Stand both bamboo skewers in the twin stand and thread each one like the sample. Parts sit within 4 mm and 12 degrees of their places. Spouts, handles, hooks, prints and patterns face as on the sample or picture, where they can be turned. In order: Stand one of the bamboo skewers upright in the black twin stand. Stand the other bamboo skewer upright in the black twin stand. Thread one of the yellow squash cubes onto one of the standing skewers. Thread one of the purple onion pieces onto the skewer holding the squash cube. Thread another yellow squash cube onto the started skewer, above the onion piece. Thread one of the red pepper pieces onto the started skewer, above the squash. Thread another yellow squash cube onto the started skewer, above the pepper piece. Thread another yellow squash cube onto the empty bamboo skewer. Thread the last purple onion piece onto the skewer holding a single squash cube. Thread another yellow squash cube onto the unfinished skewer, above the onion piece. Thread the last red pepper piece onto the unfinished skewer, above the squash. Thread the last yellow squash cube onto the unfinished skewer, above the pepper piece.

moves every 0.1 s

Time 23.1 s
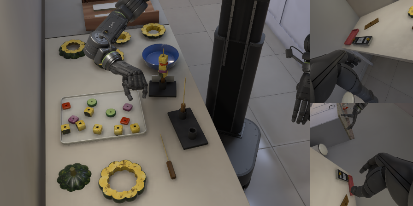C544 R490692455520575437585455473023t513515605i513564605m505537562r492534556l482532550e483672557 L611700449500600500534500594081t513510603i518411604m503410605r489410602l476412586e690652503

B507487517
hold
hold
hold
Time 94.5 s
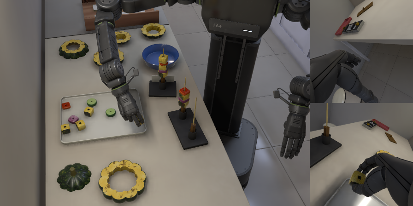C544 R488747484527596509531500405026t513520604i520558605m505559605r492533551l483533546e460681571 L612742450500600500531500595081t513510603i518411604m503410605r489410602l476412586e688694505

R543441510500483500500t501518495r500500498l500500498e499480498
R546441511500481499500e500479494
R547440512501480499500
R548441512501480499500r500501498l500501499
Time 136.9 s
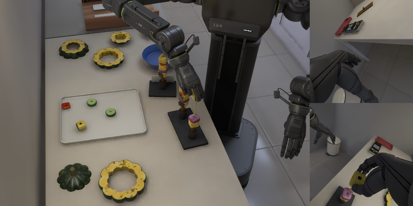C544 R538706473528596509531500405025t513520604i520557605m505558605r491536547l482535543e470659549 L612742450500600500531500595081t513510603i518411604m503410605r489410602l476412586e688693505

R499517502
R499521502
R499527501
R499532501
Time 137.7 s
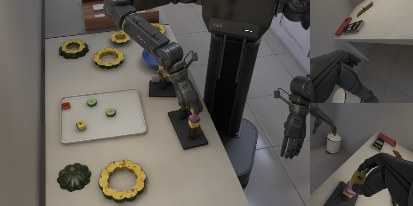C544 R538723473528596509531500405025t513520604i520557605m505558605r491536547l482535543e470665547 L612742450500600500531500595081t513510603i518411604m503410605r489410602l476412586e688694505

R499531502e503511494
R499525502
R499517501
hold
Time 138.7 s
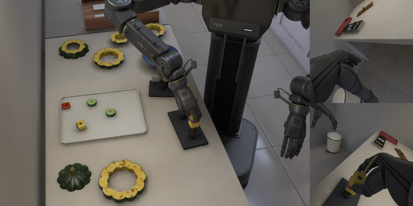C544 R538730473528596509531500405025t513520604i520557605m505558605r491536547l482535543e471668546 L612742450500600500531500595081t513510603i518411604m503410605r489410602l476412586e688693505

R499499501t500499500i500501500m500501500
R499499501t500499500i500502500m500502500
R499498501t500499500i500502500m500502500
R498496501t500498500i500503500m500503500
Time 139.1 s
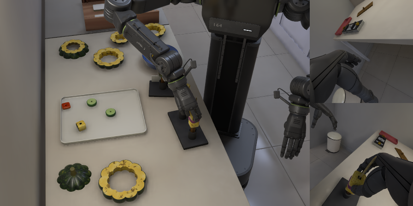C544 R537730473528596509531500405031t513517605i520560606m506560605r491536547l482535543e471668547 L612742449500600500531500595081t513510603i518411604m503410605r489410602l476412586e688693505

R494492501t499493500i500508500m500507500r500498502l500500501
R486489501t499494500i500507499r500497503l500498505
R469492503499501501500r500499505l500499504
R452499506t500499500r500500504l500499502
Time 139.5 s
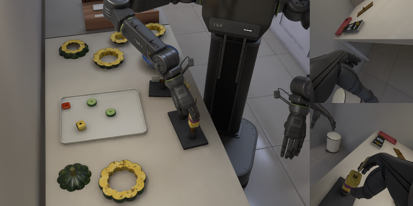C544 R533727473528596509531500405043t512511605i520567605m506567605r492534550l482533547e469668549 L612742449500600500531500595081t513510603i518411604m503410605r489410602l476412586e688693505

R440508509499502502500r500500502l500500501
R435514512500502502500r500500502l500500501
R433516514500503503500e485509534 Le499502499
R433515517499503503500r500500502l501500501e487507534
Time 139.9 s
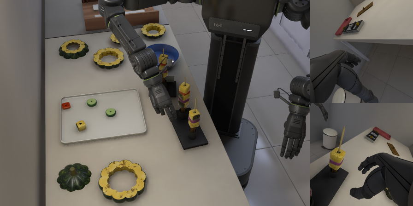C544 R513730476526596508529500404044t513511605i520567605m506567605r492534553l481533548e463671560 L612742450500600500532500595081t513510603i518411604m503410605r489410602l476412586e688693505

R433512520499503504500r500500502l501500501
R433508523499503504500l501500501
R433505526500503504500l500500501
R434503528500503504500l500500501
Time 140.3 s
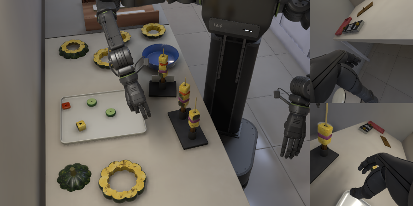C544 R492734483522597506526500403044t513511605i520567605m506567605r492534555l482533549e460673573 L612742450500600500532500595081t513510603i518411604m503410605r489410602l476412586e688693505

R434502529499503503500
R435503529499503503500
R436504530499503503500
R436506529499503504500e498501522
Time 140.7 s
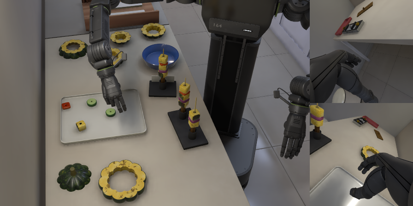C544 R470735492519598504522500403044t513511605i520567605m506567605r492534555l482533550e458675584 L612742450500600500532500595081t513510603i518411604m503410605r489410602l476412586e688694505

R436509529500503504500
R436511528500503504500
R437515528500502504500
R437516528499503504500
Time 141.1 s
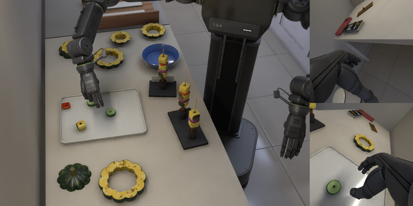C544 R449739501516599503519500402044t513511605i520567605m506567605r492534555l482533550e458676589 L612742450500600500531500595081t513510603i518411604m503410605r489410602l476412586e688693505

R437517528499503504500
R437517528499503504500
R440517527499503504500
R444516525
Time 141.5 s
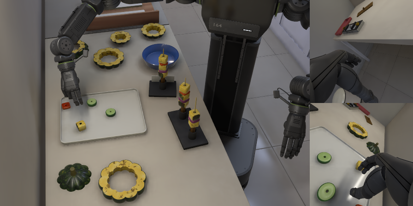C544 R429744509513599502516500401044t513511605i520567605m506567605r492534555l482533550e458679588 L612742450500600500531500595081t513510603i518411604m503410605r489410602l476412586e688693505

R453513521500502503500
R465509515500502503500e502509480
R480505509e501503485
R491502505e500500491
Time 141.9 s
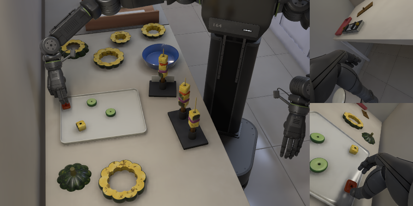C544 R415748515510599501514500401044t513511605i520567605m506567605r492534555l482533550e459682583 L612742450500600500531500595081t513510603i518411604m503410605r489410602l476412586e688693505

R498500502500500501500e500500495
hold
hold
hold
R500506501
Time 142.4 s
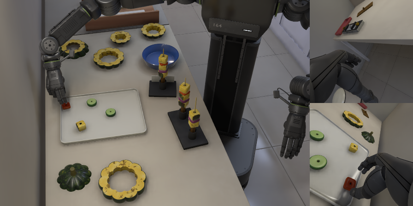C544 R415749515509600501514500401044t513511605i520567605m506567605r492534555l482533550e459682582 L612742450500600500531500595081t513510603i518411604m503410605r489410602l476412586e688694505

R500513501
R500521501
R501525500e505520488
R501524501
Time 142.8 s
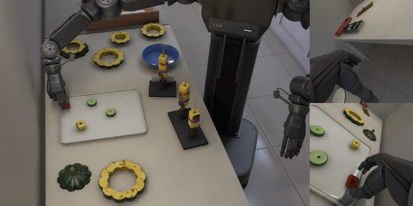C544 R414754515510600501514500401044t513511605i520567605m506567605r492534555l482533550e459685579 L612742450500600500531500595081t513510603i518411604m503410605r489410602l476412586e688694505

R502520501
R502512502
hold
hold
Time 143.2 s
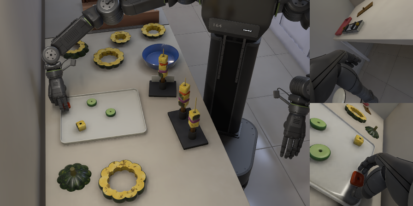C544 R415759515510600501514500401044t513511605i520567605m506567605r492534555l482533550e460689577 L612742450500600500531500595081t513510603i518411604m503410605r489410602l476412586e688693505

hold
hold
Rt500506500i499495500m500495500
R501501500t500511500i499489500m500489500
Rt500512500i500488500m500488500
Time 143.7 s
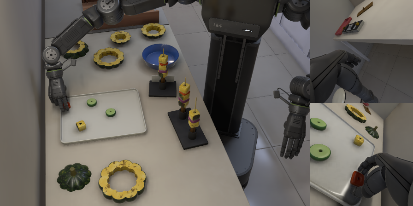C544 R415759515509600501514500401035t513516605i520563605m506563605r492534555l482533550e460689577 L612742450500600500531500595081t513510603i518411604m503410605r489410602l476412586e688694505

R501502501t500511500i500489500m500488500e502506498
Rt500503499i500501500m500499500
R501501502t501511497i499499499m499498498r500500499l500500499
Rt502518494i499496498m499495497r500500497l501500498
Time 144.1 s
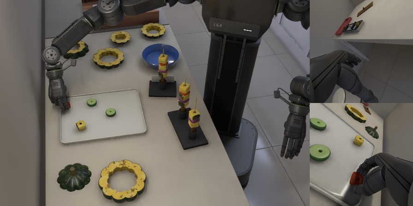C544 R415759515509600501514500401029t513518605i520559605m506560605r492534555l482533549e461690578 L612742450500600500531500595081t513510603i518411604m503410605r489410602l476412586e688693505

R501498501t501518495i499493498m499493498
R504490500i499490498m500490498l501500498
R510481497r500500498l500500498
R525472492500501500500r500500498
